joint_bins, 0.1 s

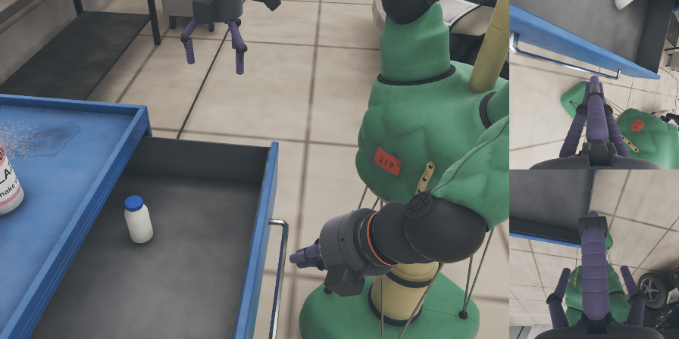R joints 2 0 21 99 -23 61 9, 454 -267 291, 0 0 -100, 0 -100 0, 102. L joints 8 26 20 94 35 38 -33, 566 98 164, 17 -63 -76, 2 -77 64, 2. Torso joints 264. Camera 855 378 686, -45 -60 -66, -80 60 0

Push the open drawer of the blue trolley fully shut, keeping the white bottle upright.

128 128 128 128 128 128 128 255 133 134 137 123 152 134 102 0 128
